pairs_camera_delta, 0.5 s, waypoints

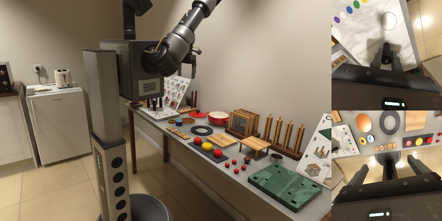R 123 -211 1210, 0 94 33, 61 26 -75, 110. L -93 -56 1652, 0 94 33, -99 -4 13, 24. Base. Camera 587, 0 -94 -33

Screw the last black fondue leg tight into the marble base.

R: position x=+0 y=+0 z=-1 | L: position x=+1 y=-1 z=+0 rotation rx=-0.2 ry=-30.7 rz=-11.2 grip=+15 | base forward=+0 left=+0 turn_left=+0.0
